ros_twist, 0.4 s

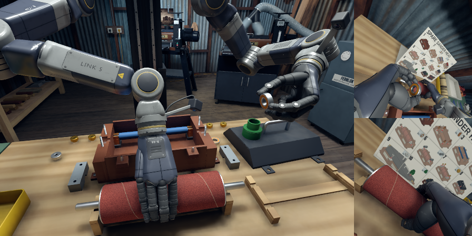R 502 3 55, -1 0 -100, 100 4 -1, 65, tips 18 10 125, 20 91 126, 3 90 125, -13 89 121, -28 101 104. L 453 235 240, 1 -98 -20, -86 -11 49, 26, tips 14 -25 124, 24 -66 126, 6 -67 126, -10 -43 56, -22 -42 51. Base. Camera 773 -21 397, -86 16 -48, 18 98 0

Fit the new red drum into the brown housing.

right_twist: {linear: {x: -0.002, y: 0.001, z: 0.026}, angular: {x: 0.00, y: 0.00, z: 0.00}}
right_gripper: {position: 0.050}
right_thumb: {thumb_x: -0.006, thumb_y: 0.002, thumb_z: 0.000}
right_index: {index_x: 0.000, index_y: 0.000, index_z: 0.000}
right_middle: {middle_x: 0.000, middle_y: 0.000, middle_z: 0.000}
right_ring: {ring_x: 0.000, ring_y: 0.000, ring_z: 0.000}
right_little: {little_x: 0.000, little_y: 0.000, little_z: 0.000}
left_twist: {linear: {x: -0.001, y: 0.000, z: 0.001}, angular: {x: 0.00, y: 0.00, z: 0.00}}
left_gripper: {position: 0.011}
left_thumb: {thumb_x: 0.000, thumb_y: 0.000, thumb_z: 0.000}
left_index: {index_x: 0.000, index_y: 0.000, index_z: 0.000}
left_middle: {middle_x: 0.000, middle_y: 0.000, middle_z: 0.000}
left_ring: {ring_x: 0.000, ring_y: 0.000, ring_z: 0.000}
left_little: {little_x: 0.000, little_y: 0.000, little_z: 0.000}
cmd_vel: {linear: {x: 0.000, y: 0.000}, angular: {z: 0.000}}
